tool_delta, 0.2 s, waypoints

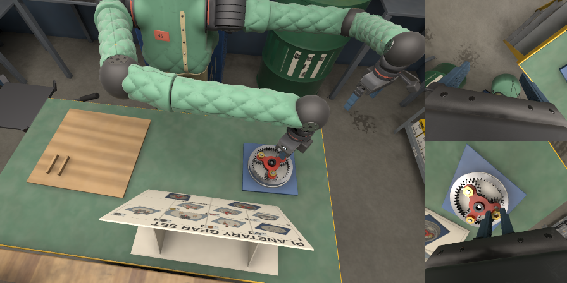R 243 662 345, 0 100 0, 72 0 70, 18. L 521 617 531, 0 100 0, -88 0 -47, 110. Camera 746, 1 86 50, 100 -2 0

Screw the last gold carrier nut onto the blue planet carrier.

R500500515500500500482 L500500500500500501500
